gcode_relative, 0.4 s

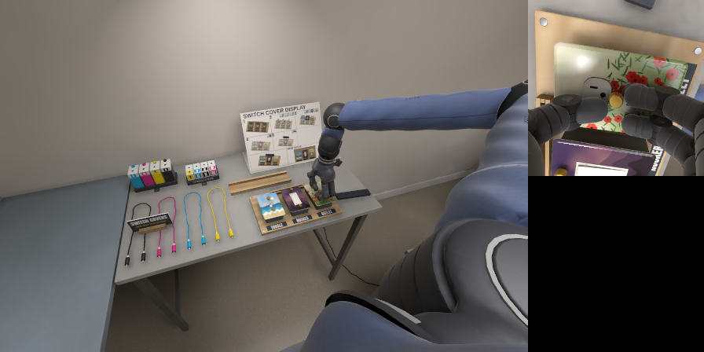R 558 -596 920, 0 1 -100, -99 14 0, 13, tips 0 -19 158, 15 17 160, -15 16 160. Base. Head -32 43. Camera 125 -54 1636, 62 -38 -69, -53 -85 0

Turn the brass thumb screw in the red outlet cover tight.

G91 G1 X-6.0 Y-1.9 Z0.6 A-0.2 B-0.3 C41.2 S13.4
